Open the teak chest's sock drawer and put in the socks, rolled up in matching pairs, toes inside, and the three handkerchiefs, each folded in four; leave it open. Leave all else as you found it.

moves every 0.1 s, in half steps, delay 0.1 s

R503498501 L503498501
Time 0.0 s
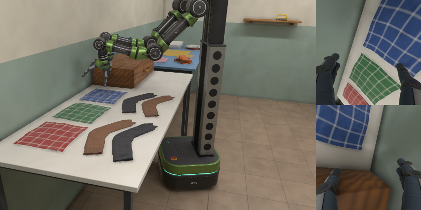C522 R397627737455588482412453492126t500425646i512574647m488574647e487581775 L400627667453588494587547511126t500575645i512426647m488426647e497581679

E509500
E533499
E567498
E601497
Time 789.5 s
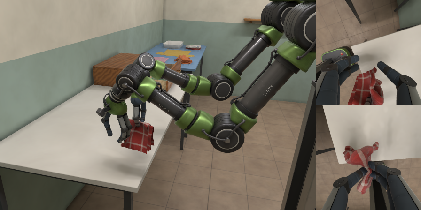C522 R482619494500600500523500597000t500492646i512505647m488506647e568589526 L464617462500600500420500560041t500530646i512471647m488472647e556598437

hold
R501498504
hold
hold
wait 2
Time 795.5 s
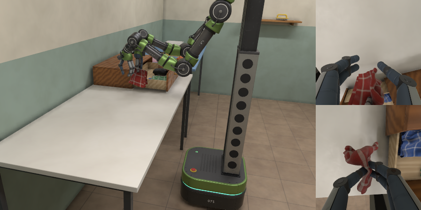C522 R469619707500600500523500597000t500492646i512505647m488506647e554589740 L451617675500600500419500559041t500530646i512471647m488472647e543598651

R549500499
R558500503
R565500505
R568500511
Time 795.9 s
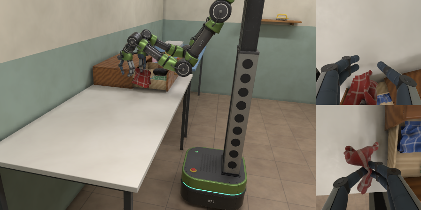C522 R476619707500600500523500597000t500492646i512505647m488506647e560593740 L451617675500600500419500559041t500530646i512471647m488472647e543598651

R568502517
R564502526
R558504536
R548506546500502500500
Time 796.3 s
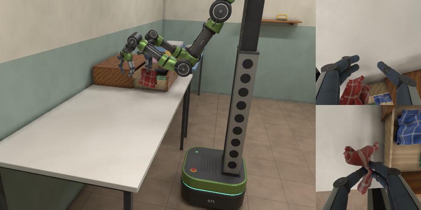C522 R487619709500600500523500597000t500492646i512505647m488506647e568598742 L451617675500600500419500559041t500530646i512471647m488472647e543598651

R540508556
R531510563
R525512564
R521514565
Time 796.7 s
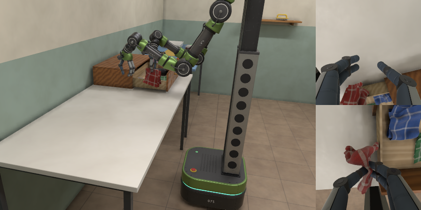C522 R494621718499600500524500597000t500492646i512505647m488506647e575602746 L451617675500600500419500559041t500530646i512471647m488472647e543598651

R519516563
R519516563
R519518563
R519522563
